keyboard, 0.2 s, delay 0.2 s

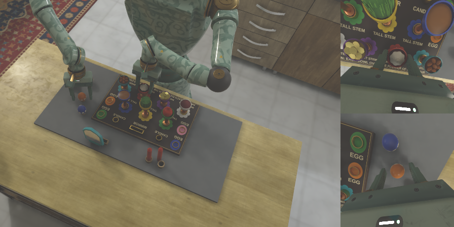R -287 1059 696, 3 96 -27, -99 -1 -13, 62. L -19 1010 724, -10 96 -24, -93 0 38, 50. Base. Camera 1096, 8 86 51, 100 -9 0

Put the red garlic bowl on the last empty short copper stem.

R> x29 L> z12
